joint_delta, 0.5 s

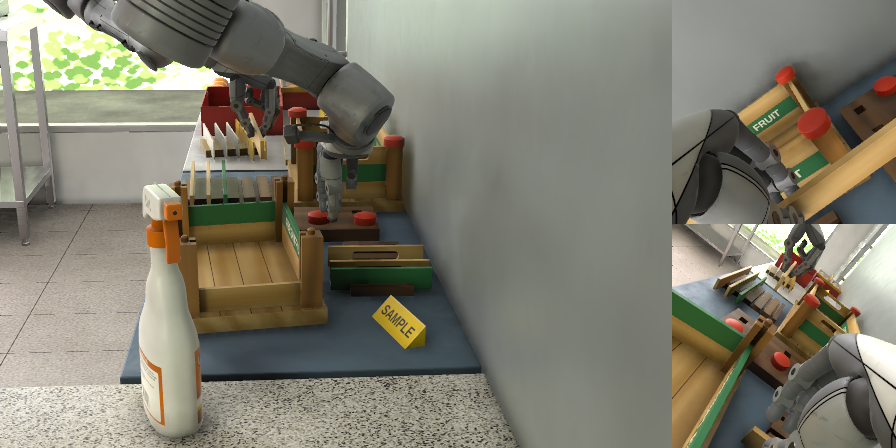R joints 45 54 -68 98 99 -36 -50, 575 -169 918, 2 15 -99, 16 98 15, 12, tips 16 36 134, 26 65 135, 7 65 135, -11 43 71. L joints 22 56 -61 120 6 -59 71, 541 239 947, 7 -1 -100, -99 14 -7, 2, tips 17 -41 134, 26 -59 135, 7 -59 135, -11 -46 60. Torso joints 910. Base. Camera 229 -1400 1336, 26 91 -33, 96 -27 1

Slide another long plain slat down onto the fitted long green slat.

R479448589293622409301501t500500500i500500500r500500500 L552343444517450319528498t500482493i498509497m499510495r500500500 B500500500
